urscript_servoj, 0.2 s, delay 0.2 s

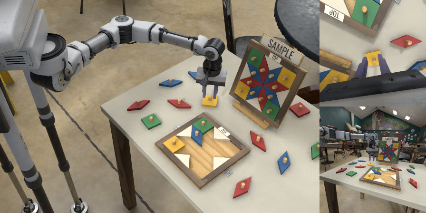R joints -58 83 89 89 -83 -91 -106, 787 133 871, 1 0 -100, -97 25 -1, 30. Torso joints 653. Base. Camera 556 -949 1921, 2 70 -71, 100 -5 -2
servoj([-1.0178, 1.4542, 1.5518, 1.5505, -1.4522, -1.5816, -1.8437])
rq_move(184)
set_torso([0.653])
set_base([0.000, 0.000, 0.0000])

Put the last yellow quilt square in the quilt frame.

servoj([-1.0165, 1.4541, 1.5526, 1.5487, -1.4516, -1.5816, -1.8434])
set_base([0.022, -0.066, 0.0962])
